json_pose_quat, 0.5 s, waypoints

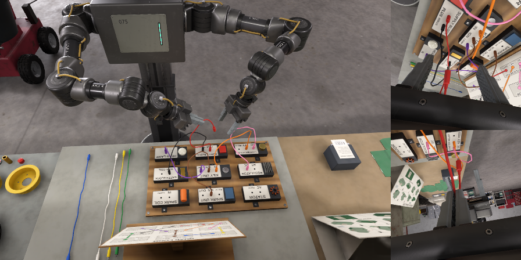R 475 228 337, -14 77 -63, -98 -18 0, 2. L 440 340 265, 15 -40 -90, 94 35 0, 70. Base. Camera 1059 180 1032, -61 3 -79, 5 100 0
{"right": {"position": [0.475, 0.228, 0.337], "rotation": [0.275, -0.694, 0.576, 0.333], "gripper": 0.002}, "left": {"position": [0.440, 0.340, 0.265], "rotation": [0.182, 0.554, 0.803, -0.125], "gripper": 0.070}, "base": [0.000, 0.000, 0.000]}

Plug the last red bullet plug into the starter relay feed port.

{"right": {"position": [0.474, 0.229, 0.339], "rotation": [0.281, -0.691, 0.573, 0.338], "gripper": 0.000}, "left": {"position": [0.445, 0.336, 0.281], "rotation": [0.130, 0.560, 0.813, -0.091]}}
